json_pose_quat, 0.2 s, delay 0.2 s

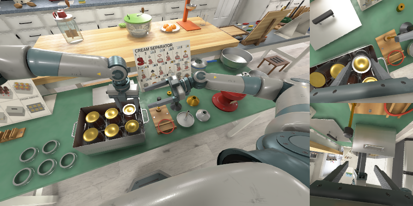R 494 -116 211, 12 96 -26, -99 12 0, 100. L 507 -10 135, 0 0 -100, -31 -95 0, 73. Base. Camera 125 -26 653, 58 -19 -79, -32 -95 0
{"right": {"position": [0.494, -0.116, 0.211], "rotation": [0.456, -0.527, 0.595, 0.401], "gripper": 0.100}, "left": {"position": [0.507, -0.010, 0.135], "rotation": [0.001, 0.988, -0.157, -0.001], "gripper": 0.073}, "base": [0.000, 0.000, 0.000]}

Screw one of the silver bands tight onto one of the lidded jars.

{"left": {"position": [0.507, -0.009, 0.167], "rotation": [0.001, 1.000, 0.006, 0.000], "gripper": 0.063}}
